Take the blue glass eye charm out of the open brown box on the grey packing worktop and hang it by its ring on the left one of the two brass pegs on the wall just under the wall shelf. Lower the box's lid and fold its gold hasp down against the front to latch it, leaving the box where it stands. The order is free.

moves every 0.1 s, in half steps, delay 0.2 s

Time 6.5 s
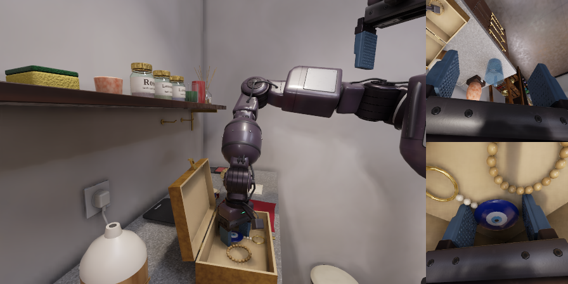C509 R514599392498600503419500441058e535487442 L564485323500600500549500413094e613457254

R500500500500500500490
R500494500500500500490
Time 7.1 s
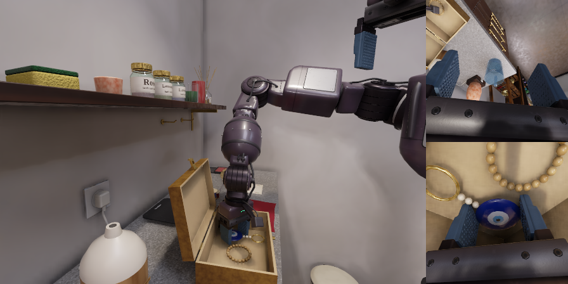C509 R514597392498600503419500441057e536486443 L564485323500600500549500413094e613457254

R500422496494502497500
R498420484484506496500e524458539
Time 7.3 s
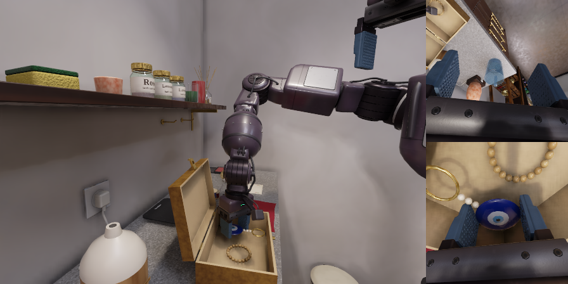C509 R514591392498600503419500441057e537483445 L564485323500600500549500413094e613457254

R497426471473512493500e525470543
R496438461459516491500e525486545
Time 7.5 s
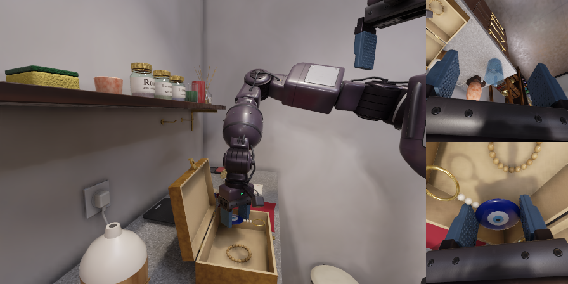C509 R514582391499600500418499442057e539478449 L564485323500600500549500413094e613457254

R497454455451520492500
R493468453448522494500
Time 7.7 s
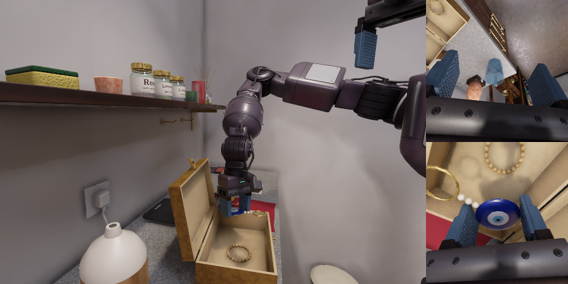C509 R514575388501599488415494447057e541475453 L564485323500600500549500413094e613457254

R491478455448524498500
R489486458449528502500
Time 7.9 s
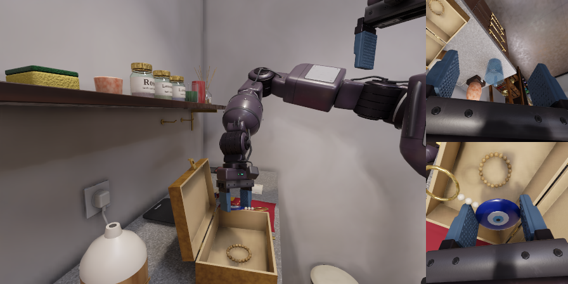C509 R514570383502595470412487455057e544475457 L564485323500600500549500413094e613457254

R488492462451530504500
R490496469451530506500
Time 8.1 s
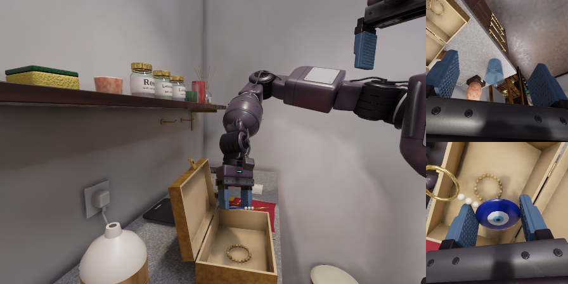C509 R513568378498588453408480466057e545477461 L564485323500600500549500413094e613457254

R491498477452532511500
R490498485454534515500
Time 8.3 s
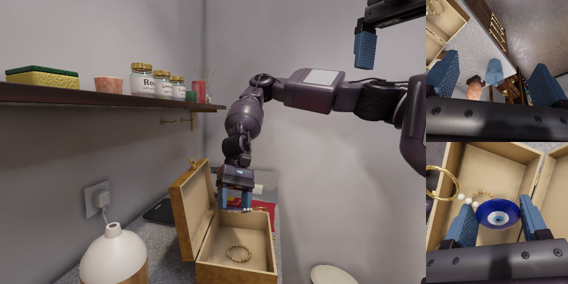C509 R511567374491579439405474480057e547480464 L564485323500600500549500413094e613457254

R493494491456536517500e496500496
R496488504458536517500e502508504
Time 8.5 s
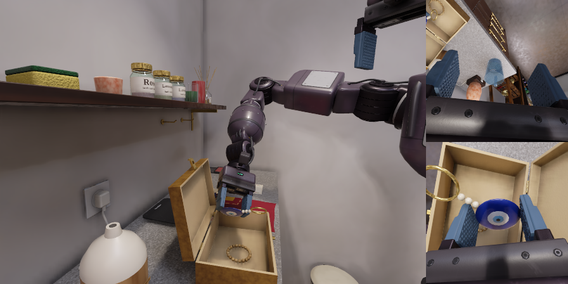C509 R510567372480566428405468497057e548482466 L564485323500600500549500413094e613457254

R496484520460538517500
R498474538462538518500
